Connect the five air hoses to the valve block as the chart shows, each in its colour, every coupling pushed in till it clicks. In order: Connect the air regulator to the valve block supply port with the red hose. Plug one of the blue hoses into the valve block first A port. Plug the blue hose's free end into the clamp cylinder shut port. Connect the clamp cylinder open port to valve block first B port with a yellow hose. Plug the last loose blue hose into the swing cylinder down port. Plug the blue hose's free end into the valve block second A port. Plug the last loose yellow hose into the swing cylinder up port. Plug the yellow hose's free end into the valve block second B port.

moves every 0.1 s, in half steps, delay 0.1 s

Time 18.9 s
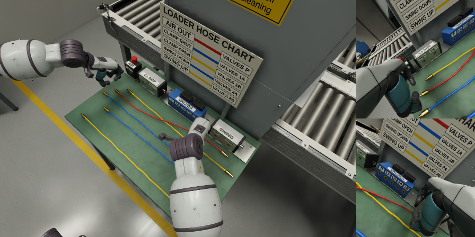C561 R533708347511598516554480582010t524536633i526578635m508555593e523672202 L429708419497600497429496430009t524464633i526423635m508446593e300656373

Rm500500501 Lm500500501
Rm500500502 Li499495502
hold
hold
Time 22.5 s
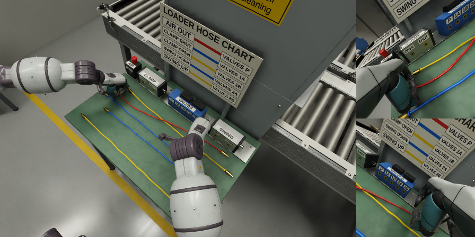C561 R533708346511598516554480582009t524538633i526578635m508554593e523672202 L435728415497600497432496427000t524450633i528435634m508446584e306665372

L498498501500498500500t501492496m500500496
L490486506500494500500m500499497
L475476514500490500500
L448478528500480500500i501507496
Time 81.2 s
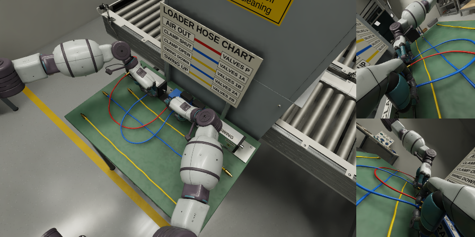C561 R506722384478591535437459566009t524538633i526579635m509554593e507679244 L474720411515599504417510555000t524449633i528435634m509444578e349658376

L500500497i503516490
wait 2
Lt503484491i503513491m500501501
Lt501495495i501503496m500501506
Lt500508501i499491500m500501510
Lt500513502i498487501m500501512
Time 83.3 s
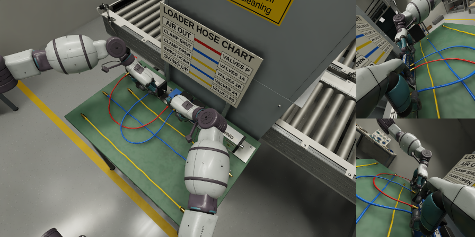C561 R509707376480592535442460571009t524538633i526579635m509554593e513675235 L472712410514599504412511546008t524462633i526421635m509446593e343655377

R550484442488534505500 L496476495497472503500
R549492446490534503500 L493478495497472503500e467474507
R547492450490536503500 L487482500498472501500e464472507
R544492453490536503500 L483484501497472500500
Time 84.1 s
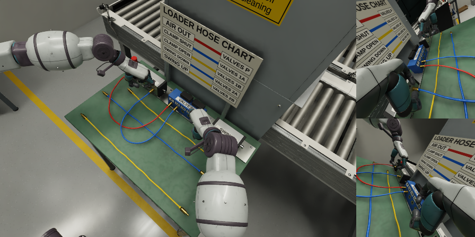C561 R529702353493596526488473596009t524538633i526579635m509554593e525664204 L466704410509600505400508505008t524462633i526421635m509446593e329645380

R539496459490536501500e512472461 L481502508498472501500
R542494459490536501500 L481502508498470501500
R540500458488534502500 L482502510497470503500
R540500458488534502500 L484504509497472503500
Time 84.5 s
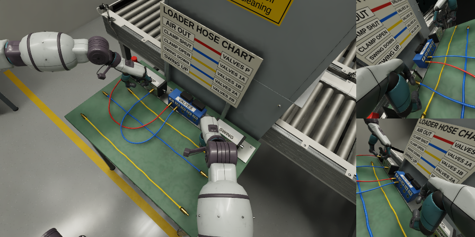C561 R538701344498598520515480597009t524538633i526579635m509554593e528659195 L462705412506600504402507482008t524462633i526421635m509446593e324643380

R543504458488536502500 L482506510497472503500e487490500
R545506457488536502500 L482506510498472501500e487490500
R543508455488536502500 L481504511498472501500
R545510454487534500500 L479508510498472504500
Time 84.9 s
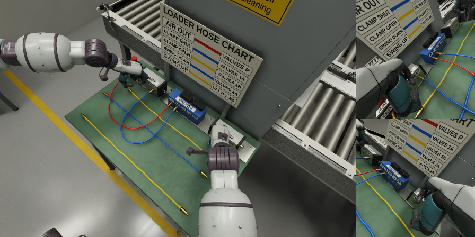C561 R546702335499599513537488592009t524538633i526579635m509554593e528657190 L459706414505600503407505464008t524462633i526421635m509446593e321641380

R548514452487534500500 L479506510498472504500
R551520449488536502500e503492485 L479506510497472503500
R554526446488534502500e501492483 L478506511497472503500
R554526446488530502500e500496484 L475506513498472504500
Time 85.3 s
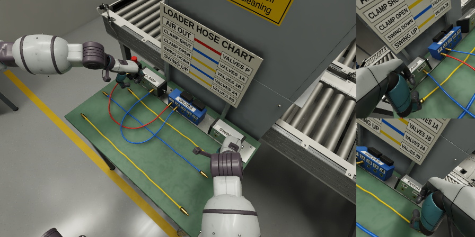C561 R558706322500600504563497577009t524538633i526579635m509554593e528656186 L453707416502600501418502443008t524462633i526421635m509446593e318642380

R550524450493518501500e498498479 L473506515500476503500
R539524459e498498473 L472510513498482501500
R528516471499500498500 L475506511498490501500
R517510480 L481504508
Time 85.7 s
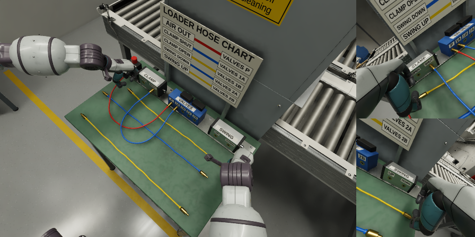C561 R568711312499600500571500570009t524538633i526579635m509554593e528655181 L448709419501600500429500430008t524462633i526421635m509446593e316642379

R509504489 L491502505
R503502497 L497502503
hold
hold
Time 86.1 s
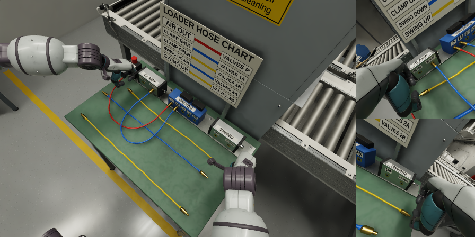C561 R569711310500600500571500570009t524538633i526579635m509554593e528655179 L446709420500600500429500430008t524462633i526421635m509446593e314642379

hold
R486518512500502500500 L514520491
R476538521500504500500 L527540485500502500500
R474554525500504500500 L528556484500504500500e527520501
R481554521 L524558488
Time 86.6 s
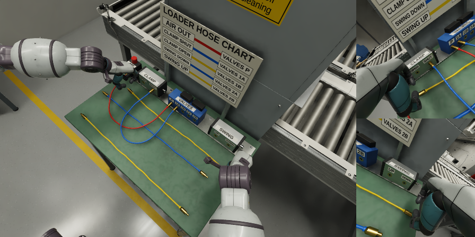C561 R566715312500600500572500569009t524538633i526579635m509554593e528657181 L448713418500600500428500430008t524462633i526421635m509446593e317645379

R485550513500502500500 L516552491
R491544505 L508544494
R497532503 L500534497
R498526501 L500526500
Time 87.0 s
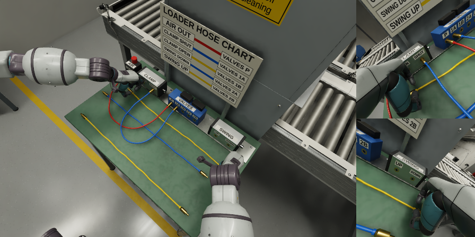C561 R564726316500600500573500568009t524538633i526579635m509554593e526663184 L452725416500600500428500431008t524462633i526421635m509446593e321649379

R500514500 L500516500
L502506499
hold
Li500500501
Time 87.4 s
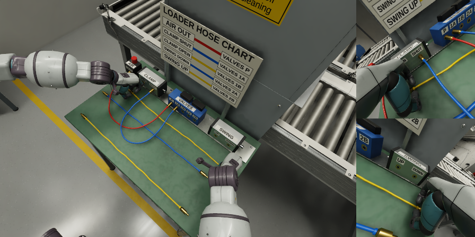C561 R563729316500600500573500568008t524538633i526579635m509554593e526664184 L452728416500600500428500431008t524462633i526421635m509446593e321651378

Ri500499501 Lt500499500i500501501
Rt500504500i500496501 Lt500496500i500504501
Lt500496500
Rt500504500i501495500 Lt500496500i500504500
Rt500503500i501495500 Lt500497500i500505500
Rt500503500 Lt500497500
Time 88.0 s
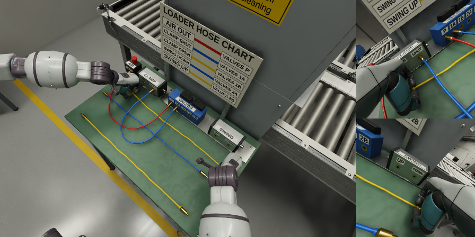C561 R563729316500600500573500568003t524541633i527575635m509554593e526664184 L452728416501600500428500431002t524458633i527425635m509446593e321651378

Rt500503500i500496501 Lt500497500i500504501
Rt500503500i500496501 L500504500t500497500i500504501
Rt500504500i500496501 Lt500496500i500504501
Rt500499500i501496501 Lt500501500i500504501
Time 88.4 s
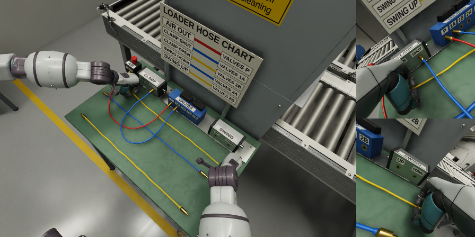C561 R563729316500600500573500568000t524545633i527569635m509554593e526664184 L452728416501600500428500431000t524455634i527430635m509446593e321651378

Ri501495500 Li501505500
R500506497t500499499 Lt501493496i501506496m500500498
Ri500495499 Lt502484492i503512492m500501496
Rt500505498i500497498m500500499 Lt503478489i504516489
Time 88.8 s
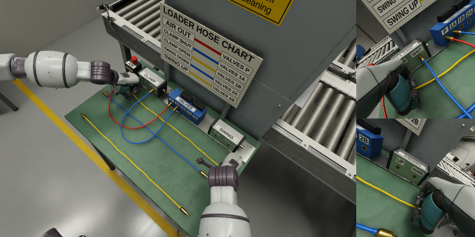C561 R563729316500600500573500568000t525543634i528566636m509554593e526664184 L452728416501600500428500431000t524456634i528434635m509446593e321651378

Rt501513494i502491494m500500497 Lt502481490m500500496
Rt502520490i503485490m500499496 Lt501487494i499511494m500500496
Rt502520490i503484490m500500496 Lt501492496i501507497m500500496
Rm500500496 Lm500500496
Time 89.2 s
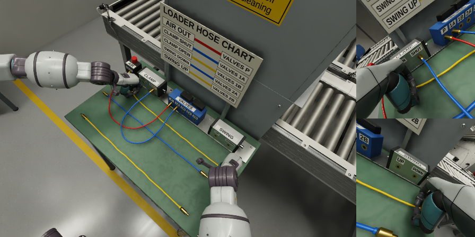C561 R563730315500600500573500568000t525546632i529564634m509554590e526664184 L452728416500600500428500431000t524450632i528436633m509446587e321651378

R500498500i503485491m500500496 L500500500500502500500t501493496i500507497m500500496
R498482501m500500496e504486499 L500492500500506500500t502490495i502508496m500500496
R494464505502496499500t502517491i503485491m500500496 L500482500502510499500t502488494i502510494m500500496
R480456517506484498500t501514493i502488493m500500496 L500478500503518497500t501492496i501507496m500499497
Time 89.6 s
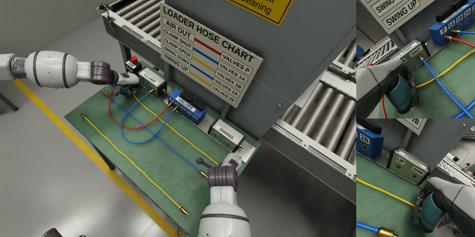C561 R563728316500600500573500568000t525547633i528563634m509554585e526663184 L452728416500600500426500432000t524451632i528436634m509446582e321651378

R462466527509470498500t501511495i502491495m500500496 L496482498503524497500t501493497i499506497e486482502
R457474533510464499500t500509496i501492496m500500496 L496484498502526496500m500498499
R462480532510464499500t500510495i500491495m500501497 L499482498502528496500t502492496i501507496
R463486531512464498500t500512494i500489494m500502498 L497486497502528496500t502489495i502509495
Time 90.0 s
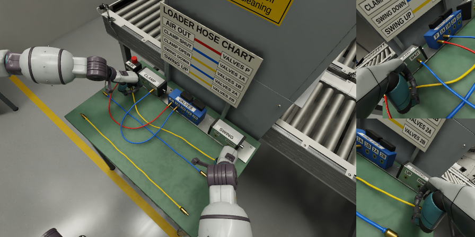C561 R557720321501600505559495580000t525547633i530564635m509554580e527661183 L452723416502600502416503445000t524451633i528436634m509445579e318647379

R466486528513464500500t502514492i503487492 L497486497502528496500t502488494i502511494
R467488526513466500500t502516491i503486491 L496488495502528496500t502486492i501513492
R468488527513466500500t501518490i501484489 L498488494502526496500t502484491i501515491
R468492527512464498500t502520489i503483488e504494507 L498488494502526496500t503483490i503516490
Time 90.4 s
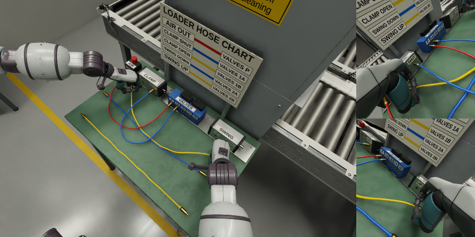C561 R549717328501599514536487592000t525547633i528563635m509556578e527661183 L452720415505600504407506464000t524450633i529436634m509444579e315646378

R471492527512464498500 L497488497502528496500e496492501
R472492526511464501500i503483488 L497490497502528496500t503484491i503515491
R469492526511464501500 L499488498502526496500t504482490i504516490
R469494526512464498500i503482488 L499490496500526497500
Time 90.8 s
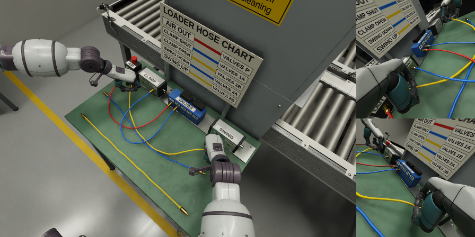C561 R542715334497598522510479597000t525548633i529564635m509556578e527660185 L451718414509599505402510484000t524450633i528436634m509444579e314645378

R469492526512464498500 L500488497500528497500
R471492527510464499500 L499488498502528496500t503484491i503515491
R469494529510464499500 L499490498502528496500t504482490i504517490
R469494529512464498500 L503488500503526497500
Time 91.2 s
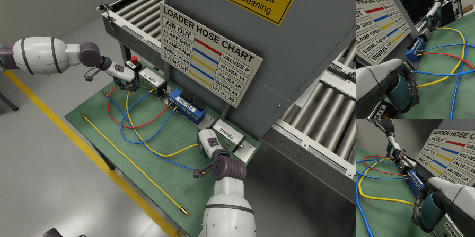C561 R536714340492596528483471594000t525548633i528563635m509556578e526664191 L451715413513599504401512505000t524450633i528436634m509444579e314647378

R468492530512464498500 L503488500503526497500t504482489i504517489
R466494531512464498500 L503486500502528496500t503485491i503514491m500500499e517504501
R466492534512464498500 L501486502502528496500t502488494i502511494
R461492538510466499500e488514563 L504486502503528497500t503486493i503512493
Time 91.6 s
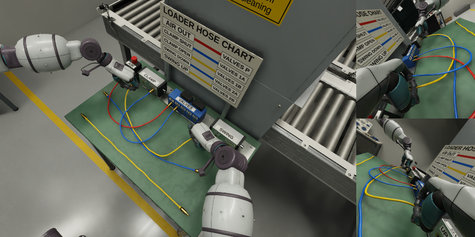C561 R528712347486593533458464584000t525548633i528563635m509556578e523670201 L452713413516599503404515526000t524450633i528436635m509444579e317649378

R455492543509468498500e487508568 L505490503502526499500t503485491i503514491
R447494555506474498500e484508571 L507498505502526499500t503483490i503516490
R439500564504484499500e481508571 L509508508502526496500t503485491i503514491
R441514566e479510565 L511522509502522499500t503486492i503512492
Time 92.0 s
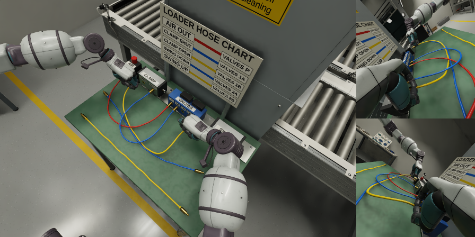C561 R520710355479591536441459570000t525548633i528563635m509556578e520673215 L453710414518598502411516542000t523450633i528436635m509444578e322651378

R452524564e478512558 L512528514502514499500t503485491i503514491
R472538550t502517490i503484489e478516548 L512532511t503486492i503512492
R491544536t502519489i503482488e480516538 L511532509t502488494i502511494
R504532523 L509520511t502491496i502508496
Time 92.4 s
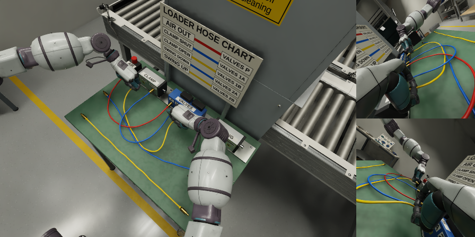C561 R508716370477591535438459567000t525548633i528563635m509556578e515676228 L455717416520598500418517555000t524450633i528436635m509444578e330655378

R503522510 L505516506
R503510503i503482488 L503508503t501491495
Rt502518490i503484489 Li500509495m500500501
R500500500t501514493i502487492m500500499
